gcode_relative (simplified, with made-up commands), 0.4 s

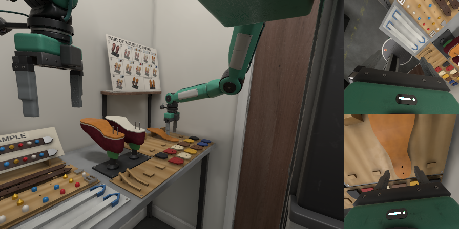R 532 -508 60, 0 0 -100, 3 -100 0, 70. L 340 193 301, 0 0 -100, 50 -86 0, 110. Base. Camera -37 343 353, 55 -82 -18, -83 -56 5

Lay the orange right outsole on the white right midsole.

T1 G91 G1 X0.0 Y-0.3 Z-17.6 A0.0 B0.0 C-0.2 S69.8
